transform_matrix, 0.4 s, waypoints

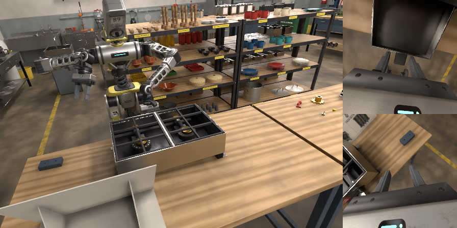R 498 -266 255, 47 -33 -82, -58 -82 0, 50. L 513 83 16, 21 1 -98, 0 -100 -1, 51. Base. Camera 1593 -122 689, -83 26 -50, 33 94 -6
right matrix: 0.672 -0.576 0.466 0.498 -0.472 -0.818 -0.330 -0.266 0.571 0.002 -0.821 0.255; gripper: 0.050
left matrix: 0.977 -0.001 0.213 0.513 -0.002 -1.000 0.005 0.083 0.213 -0.006 -0.977 0.016; gripper: 0.051
base: 0.000 0.000 0.000

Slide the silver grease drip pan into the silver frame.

left matrix: 0.784 0.000 0.621 0.507 0.000 -1.000 0.000 0.083 0.621 0.000 -0.784 0.015
